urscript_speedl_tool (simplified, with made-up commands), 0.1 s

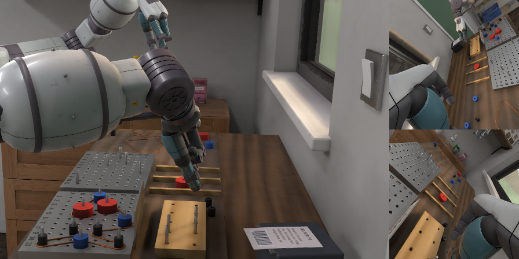R 12 344 953, 31 95 7, 7 -10 99, 7, tips 21 38 153, 24 77 155, 9 54 92. L -101 164 1550, 19 98 6, -45 3 89, 33, tips 21 -21 153, 22 -95 155, 8 -54 93. Camera 463, 1 25 97, 100 -4 0

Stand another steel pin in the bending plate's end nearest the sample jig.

right: speedl(in_tool([0.031, -0.033, 0.130, 0.00, 0.00, 0.00]), a=5)
right: rq_move(241)
right: set_thumb([0.000, 0.000, 0.000])
right: set_index([0.000, 0.000, 0.000])
right: set_middle([0.000, 0.000, 0.000])
left: speedl(in_tool([0.000, 0.001, 0.000, 0.00, 0.00, 0.00]), a=5)
left: rq_move(185)
left: set_thumb([0.000, 0.000, 0.000])
left: set_index([0.000, 0.000, 0.000])
left: set_middle([0.000, 0.000, 0.000])
